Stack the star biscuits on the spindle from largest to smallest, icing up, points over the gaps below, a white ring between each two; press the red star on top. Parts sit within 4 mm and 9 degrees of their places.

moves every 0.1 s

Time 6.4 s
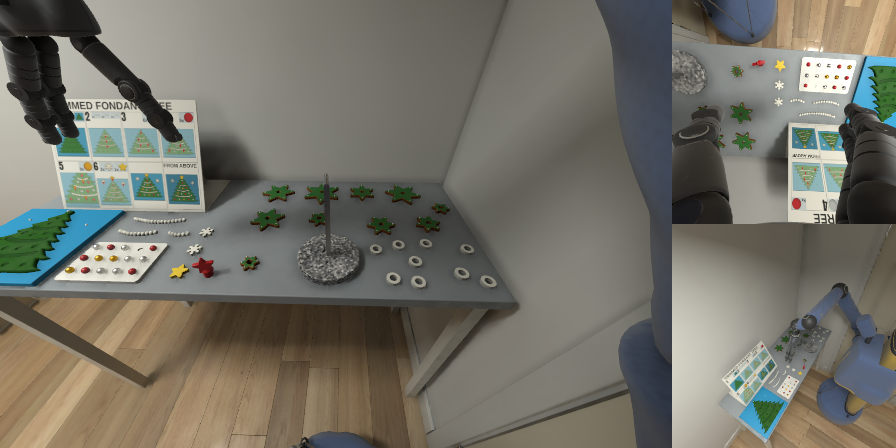C540 R410529343499600500400499504152t500408677i515590678m485590678e517445307 E502540

R500499499
E510504
E534513
E568525
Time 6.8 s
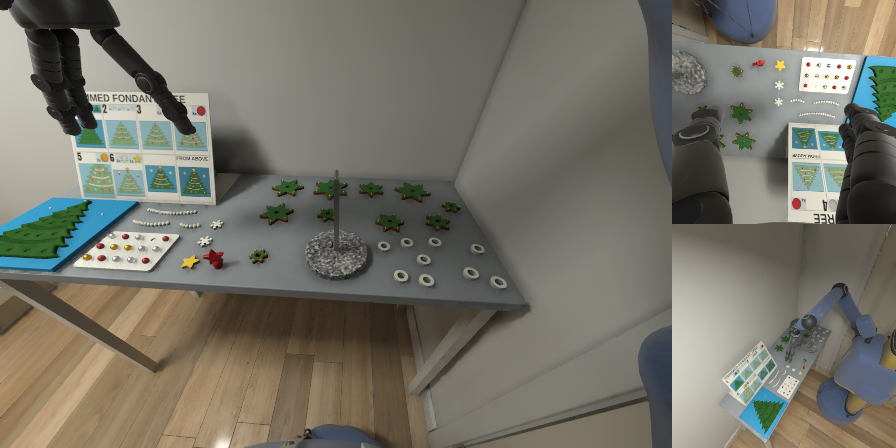C542 R418529350499600500401499511152t500408677i515590678m485590678e523445306 E506542

E600537
E622546
E630549
E621545
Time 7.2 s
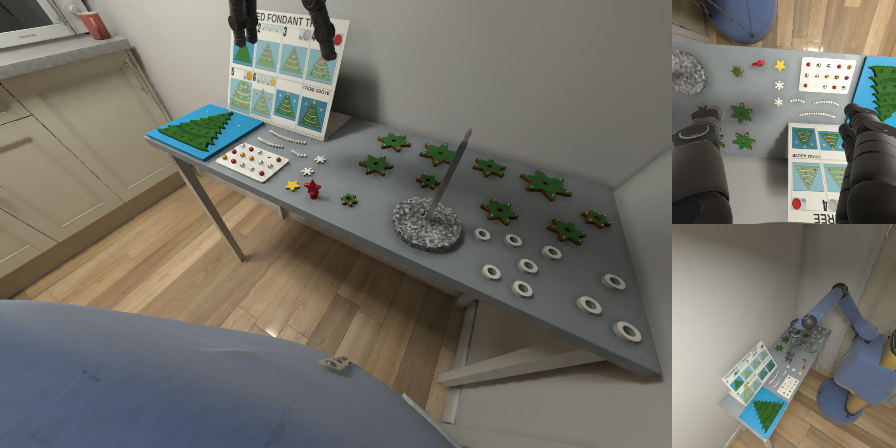C553 R486525375499600500418499558152t500408677i515590678m485590678e557441286 E535552

E595535
E559522
hold
hold
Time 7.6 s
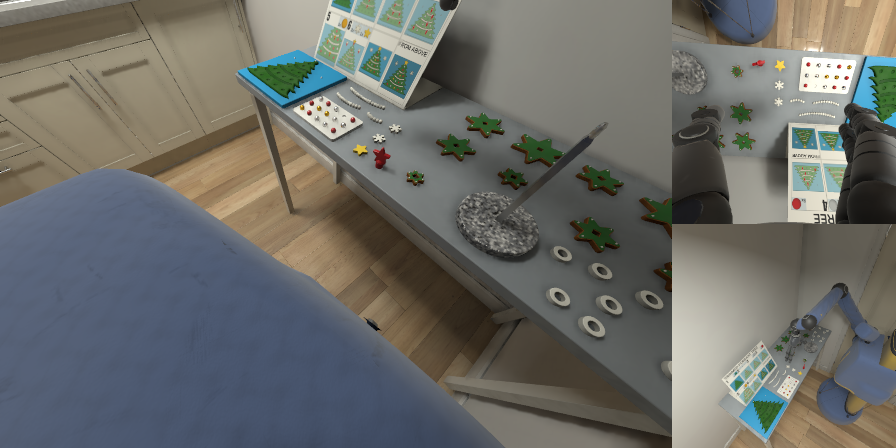C558 R524523374500600501436499577152t500408677i515590678m485590678e569439270 E550558

hold
hold
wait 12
R499495499e501497501
R499488499e501490501
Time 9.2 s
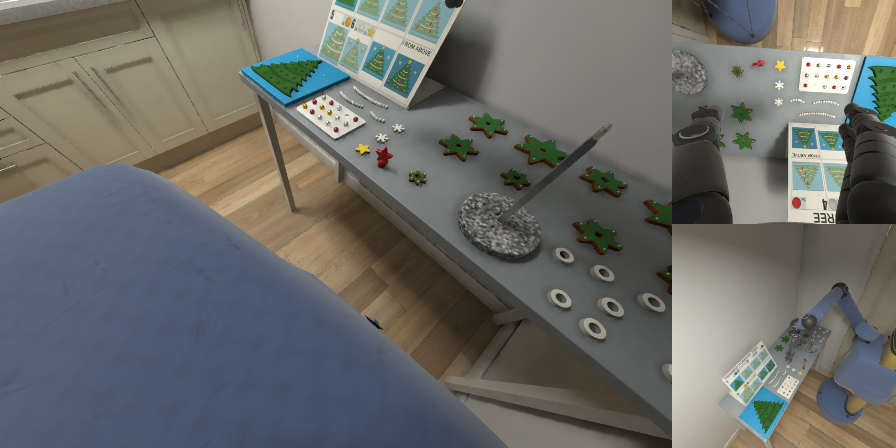C558 R525523374500600501437499577152t500408677i515590678m485590678e569440270 E550558

R499480499e500482501
R499474499e498478500
R499471499e497477499
R499475499e499479500
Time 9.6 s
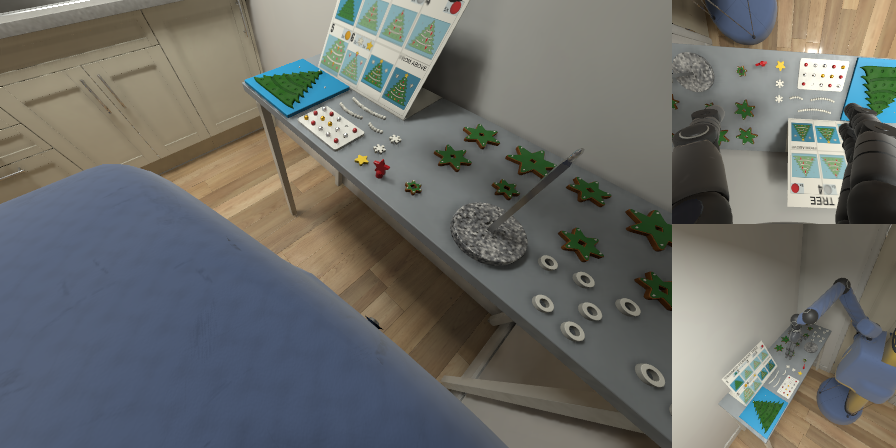C558 R525521374500600501437499577152t500408677i515590678m485590678e568439269 E550558

R500477500e500480501
R500480500e501481502
R499480499e501480501
R499479499e501480501
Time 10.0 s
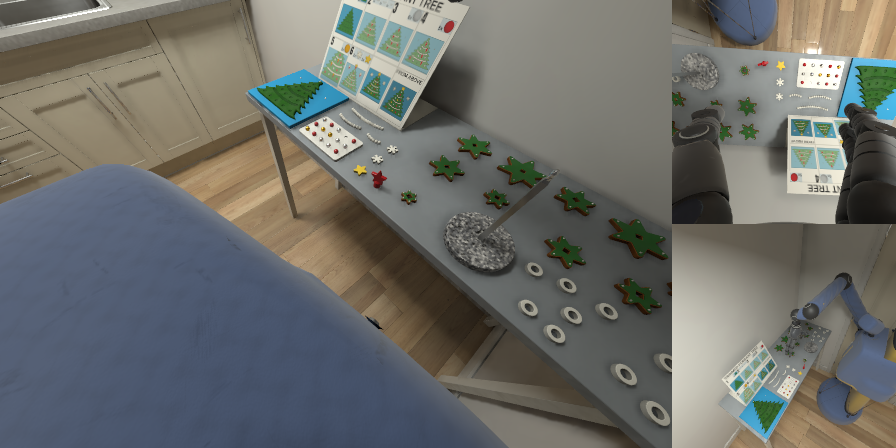C558 R525521374500600501437499577152t500408677i515590678m485590678e568439269 E550558

R499478499e501480501
R499482499e503482502
R499488499e505486503
hold
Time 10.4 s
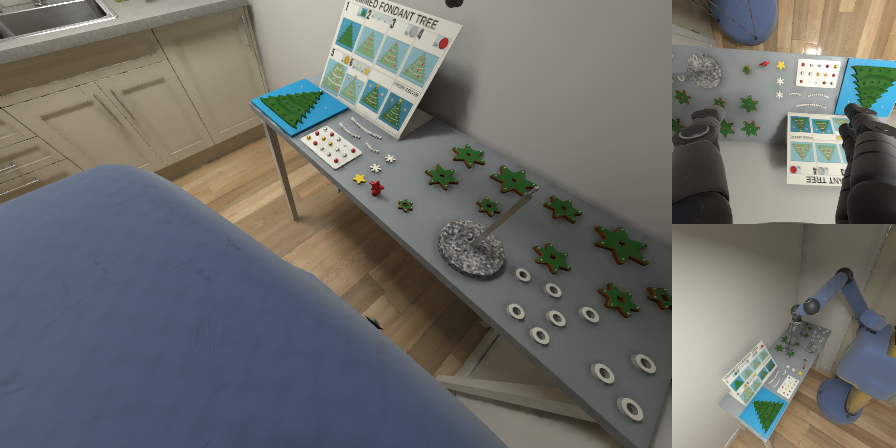C558 R525523374500600501437499577152t500408677i515590678m485590678e569439270 E550558

hold
hold
hold
hold
R503505497t500507500i500493500m500493500e504499496
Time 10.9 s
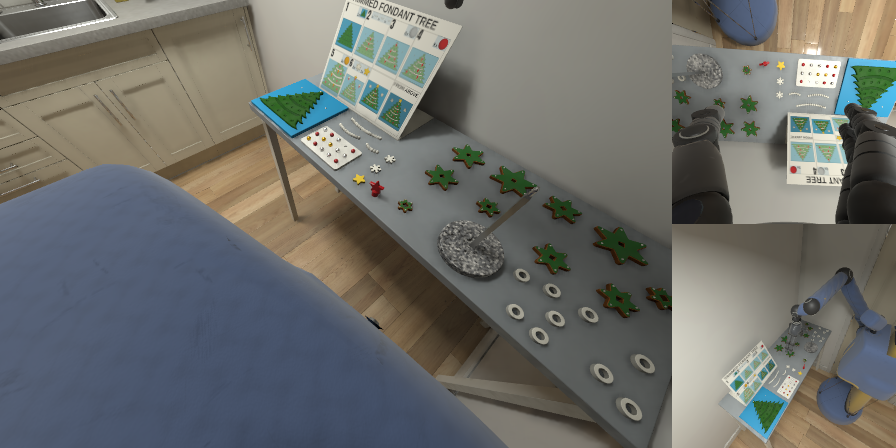C558 R525523374500600501437499577152t500408677i515590678m485590678e569439270 E550558

R509514493500499500500t500512500i500488500m500488500e509496491
R518526487500497500500t500511500i500489500m500489500e522499489
R526537483500496500500t500509499i500490499m500490499e538507492
R532547480500496500500t500507499i500489499m500489499e550515494
